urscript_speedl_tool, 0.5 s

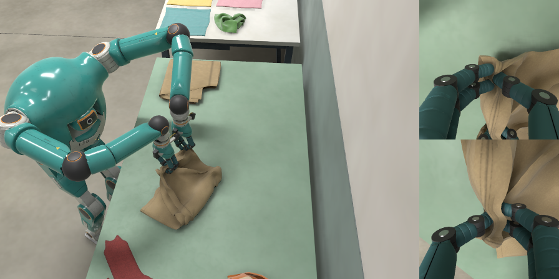R -200 1211 915, 0 100 0, 79 0 -62, 0, tips 0 -1 141, 12 16 145, -12 15 145. L -137 1208 1015, -1 100 1, 80 1 -61, 0, tips 0 13 143, 12 -2 144, -12 0 142. Base. Camera 2099, -2 75 66, 100 3 0

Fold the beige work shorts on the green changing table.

speedl(in_tool([0.000, 0.011, -0.014, -0.02, 0.01, 0.00]), a=5) # right
rq_move(255) # right
set_thumb([0.000, 0.000, 0.000]) # right
set_index([0.000, 0.000, 0.000]) # right
set_middle([0.000, 0.000, 0.000]) # right
speedl(in_tool([0.000, 0.012, -0.018, -0.04, 0.01, 0.00]), a=5) # left
rq_move(255) # left
set_thumb([0.000, 0.000, 0.000]) # left
set_index([0.000, 0.000, 0.000]) # left
set_middle([0.000, 0.000, 0.000]) # left
set_base([0.000, 0.000, 0.000])
